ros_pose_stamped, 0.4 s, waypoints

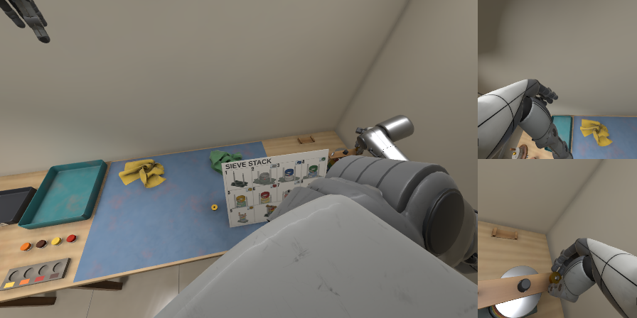R 122 -817 183, -2 1 -100, 33 -94 -1, 24, tips 15 31 134, 25 71 136, 7 71 136, -11 68 131. L 691 -61 670, 0 0 -100, -100 0 0, 104, tips 9 10 133, 25 -112 135, 6 -113 135, -11 -113 131. Base. Head -43 52. Camera 108 -55 784, 45 -43 -79, -69 -73 0
right_pose: {position: {x: 0.1223, y: -0.8172, z: 0.1832}, orientation: {x: -0.986, y: -0.168, z: 0.010, w: 0.004}}
right_gripper: {position: 0.0240}
right_thumb: {thumb_x: 0.0152, thumb_y: 0.0305, thumb_z: 0.1345}
right_index: {index_x: 0.0251, index_y: 0.0709, index_z: 0.1358}
right_middle: {middle_x: 0.0068, middle_y: 0.0707, middle_z: 0.1362}
right_ring: {ring_x: -0.0113, ring_y: 0.0679, ring_z: 0.1315}
left_pose: {position: {x: 0.6914, y: -0.0610, z: 0.6699}, orientation: {x: 0.707, y: -0.707, z: -0.002, w: 0.000}}
left_gripper: {position: 0.1037}
left_thumb: {thumb_x: 0.0088, thumb_y: 0.0099, thumb_z: 0.1331}
left_index: {index_x: 0.0249, index_y: -0.1124, index_z: 0.1349}
left_middle: {middle_x: 0.0065, middle_y: -0.1126, middle_z: 0.1353}
left_ring: {ring_x: -0.0113, ring_y: -0.1132, ring_z: 0.1313}
base: {forward: 0.0000, left: 0.0000, turn_left: 0.000}
head: {pan: -0.758, tilt: 0.900}

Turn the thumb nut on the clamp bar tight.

right_pose: {position: {x: 0.1218, y: -0.8181, z: 0.1851}, orientation: {x: -0.938, y: -0.346, z: 0.000, w: 0.001}}
right_gripper: {position: 0.0065}
right_thumb: {thumb_x: 0.0162, thumb_y: 0.0448, thumb_z: 0.1301}
right_index: {index_x: 0.0239, index_y: 0.0640, index_z: 0.1335}
right_middle: {middle_x: 0.0059, middle_y: 0.0667, middle_z: 0.1336}
right_ring: {ring_x: -0.0113, ring_y: 0.0660, ring_z: 0.1315}
left_pose: {position: {x: 0.6916, y: -0.0610, z: 0.6700}, orientation: {x: 0.707, y: -0.707, z: -0.001, w: 0.000}}
base: {forward: 0.0000, left: 0.0000, turn_left: -0.001}
